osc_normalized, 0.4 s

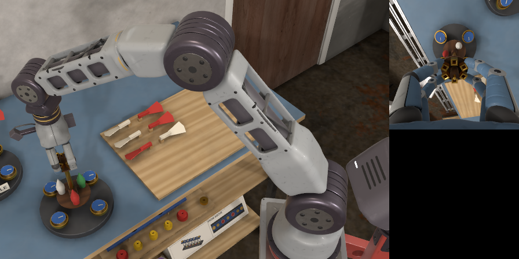R 889 -84 1008, -2 0 -100, 49 -87 -1, 38, tips 19 -26 146, 18 28 146, -18 28 146, -18 -27 146. Camera 484 620 1906, 8 -68 -73, -99 -12 0

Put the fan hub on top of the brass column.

[-0.003, -0.002, -0.047, 0.000, 0.000, 0.000, 0.63, 0.002, -0.061, 0.023, 0.000, 0.085, 0.029, 0.000, 0.091, 0.030, 0.000, -0.081, 0.029]
